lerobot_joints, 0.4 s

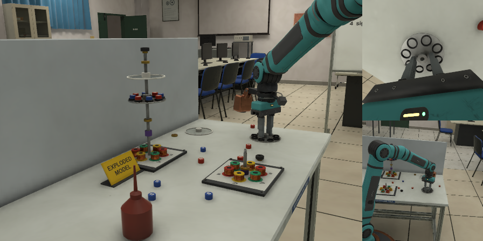R joints 45 12 108 0 60 -23, 535 -468 21, 0 0 -100, 36 93 0, 34. Camera 152 695 358, 53 -82 -23, -84 -54 -2
{"j1.pos": 44.6, "j2.pos": 11.5, "j3.pos": 107.8, "j4.pos": -0.2, "j5.pos": 60.4, "j6.pos": -23.3, "grip.pos": 31}

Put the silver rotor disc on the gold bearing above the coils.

{"j1.pos": 44.5, "j2.pos": 11.0, "j3.pos": 107.6, "j4.pos": -0.2, "j5.pos": 61.3, "j6.pos": -23.2, "grip.pos": 17}
